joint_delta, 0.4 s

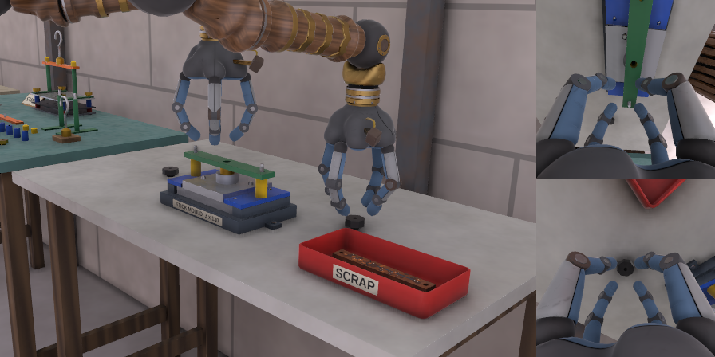R joints 27 25 -30 60 12 -82 -95, 691 -337 51, 0 0 -100, -7 100 0, 51, tips 0 -35 178, 36 0 178, 0 36 179, -36 0 179. L joints -6 20 -34 81 10 -98 89, 591 -55 148, 1 1 -100, -65 -76 -1, 56, tips 0 37 179, 37 0 179, 0 -38 179, -38 0 179. Torso joints 645. Camera -178 -999 392, 67 69 -27, 72 -69 2

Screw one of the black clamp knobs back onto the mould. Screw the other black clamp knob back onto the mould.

R499500500499500501501499t500500500i500500500m500500500r500500500 L571463546537472488486484t500492497i488500495m500512495r512500495
